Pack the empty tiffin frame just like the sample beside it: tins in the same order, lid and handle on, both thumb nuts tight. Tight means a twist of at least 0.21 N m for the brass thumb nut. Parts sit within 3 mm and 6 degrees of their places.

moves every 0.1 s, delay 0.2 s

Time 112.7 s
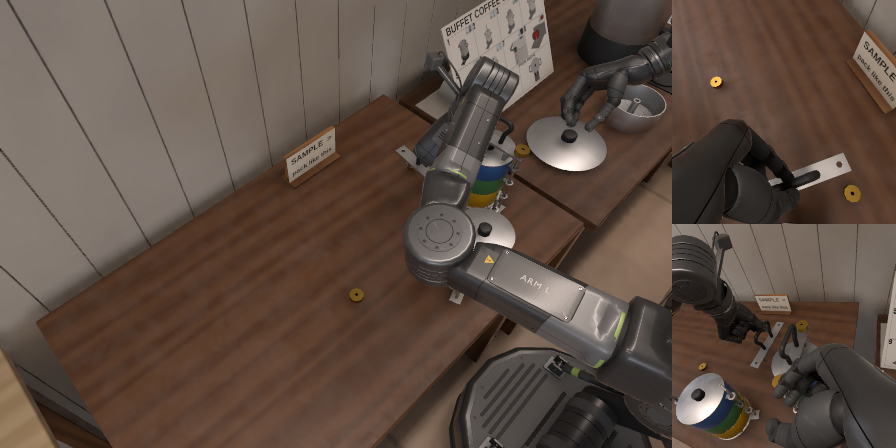C554 R611653421459565437427517566020t515529624i521565625m504564625r488565621l473568610e721647449 L547678427510585552569456557000t515464624i516445626m507455565r490458558l478459552e535641345

L507454481500514500500e491459481
L509452476500517500500e491449473
L510456473500519500500e492456470
L511466471499519499500e493471472
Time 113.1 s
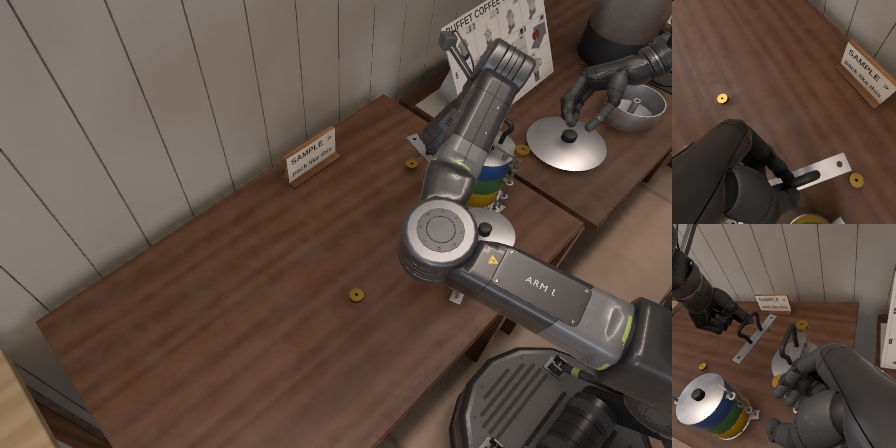C554 R611653421459565437426517566020t515529624i521565625m504564625r488565621l473568610e721647449 L550661420519585550579457543000t515464624i516445626m507455565r490458558l478459552e531626337

L511475471499520499500e493479470
L511482472499520500500e493485471
L511488471499520500500
L511493471499520500500
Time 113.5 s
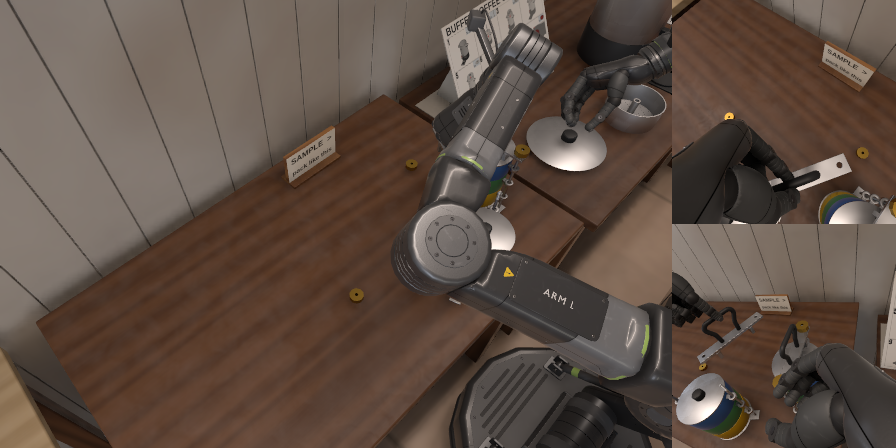C554 R611653421459565437427517566020t515529624i521565625m504564625r488565621l473568610e722647449 L555650408532585542588457520000t515464624i516445626m507455565r490458558l478459552e529616325

L511496471500521500500
L512497471500521500500
L512498471499520500500
L512499471499520500500
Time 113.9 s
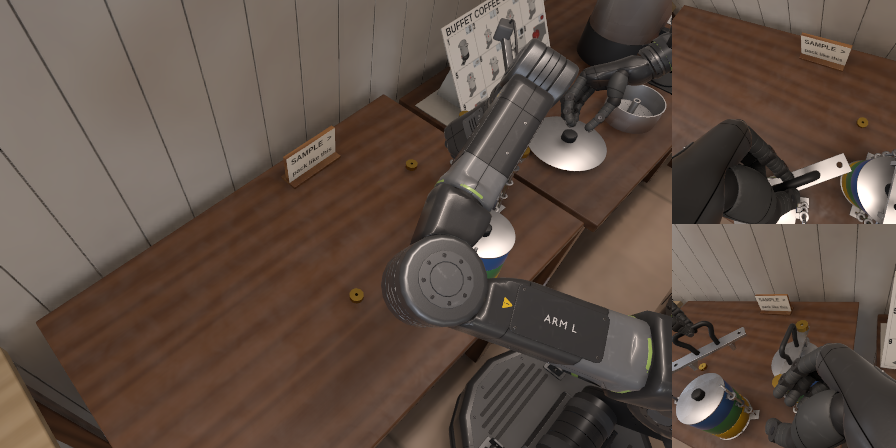C554 R611653421459565437427517566020t515529624i521565625m504564625r488565621l473568610e722647449 L561648396543585530590457494000t515464624i516445626m507455565r490458558l478459552e525618315

L512501472499520500500
L511507475499517500500
L509514480499514500500
L504517488500508500500
